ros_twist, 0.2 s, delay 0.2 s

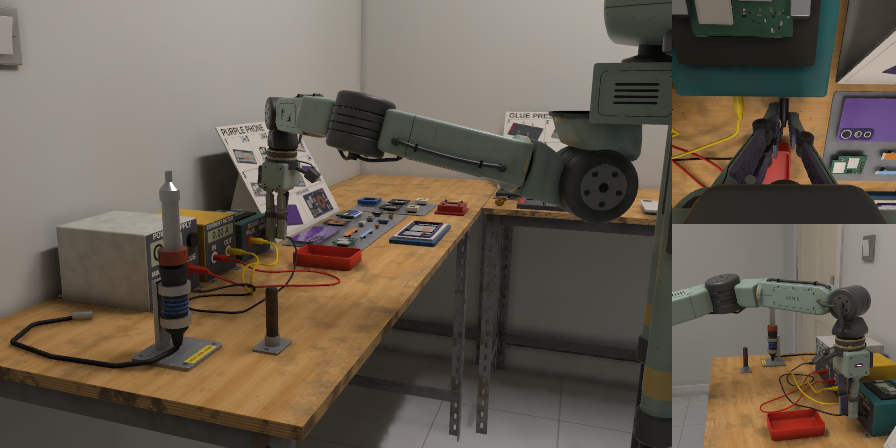R 846 -111 817, 7 1 -100, 9 -100 0, 11. Base. Camera 156 1048 1121, 42 -88 -21, -90 -43 0

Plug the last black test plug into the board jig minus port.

twist: {linear: {x: 0.000, y: 0.000, z: 0.000}, angular: {x: 0.00, y: 0.00, z: 0.00}}
gripper: {position: 0.000}
cmd_vel: {linear: {x: 0.000, y: 0.000}, angular: {z: 0.00}}
